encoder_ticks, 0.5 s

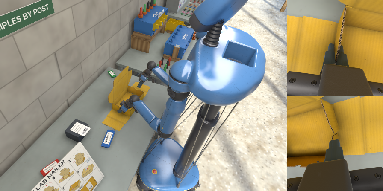R joints 2 -2 117 15 -99 2, 470 -176 99, 28 24 -93, 3 -97 -24, 0. L joints -23 -5 103 -14 -69 26, 498 90 22, 53 1 -85, 2 -100 0, 6. Torso joints 704. Base. Camera -37 954 1207, 27 -66 -70, -88 -46 9
2074,2028,3379,2215,924,2076,0,1785,1995,3216,1892,1265,2346,6,704,0,0,2048

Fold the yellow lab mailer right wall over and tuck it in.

2194,2135,3217,2130,919,1891,0,1783,1990,3209,1885,1282,2353,0,703,0,0,2048
